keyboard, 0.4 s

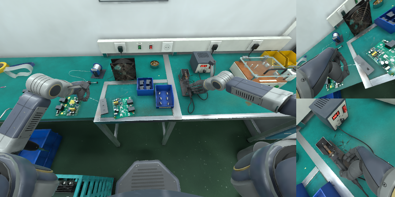R 267 552 490, -67 66 35, 73 52 44, 41, tips 15 19 125, 21 74 126, 4 75 126, -12 75 121, -28 77 109. L -313 487 353, 5 100 -3, 10 -4 -99, 0, tips 18 -40 107, 19 -50 108, 7 -45 64, -10 -42 57, -22 -41 52. Base. Head -2 54. Camera 606, 0 81 58, 100 0 0

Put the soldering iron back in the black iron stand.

R> d24 r24 s13 x1
